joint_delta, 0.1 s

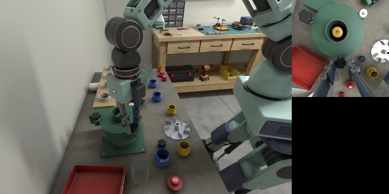R joints 3 37 37 101 -28 51 -102, 482 211 148, 0 0 -100, -52 -85 0, 29. Torso joints 376. Base. Camera 356 551 505, 18 -80 -57, -98 -21 -2

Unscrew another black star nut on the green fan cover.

R544526565496452520264471 B500500500
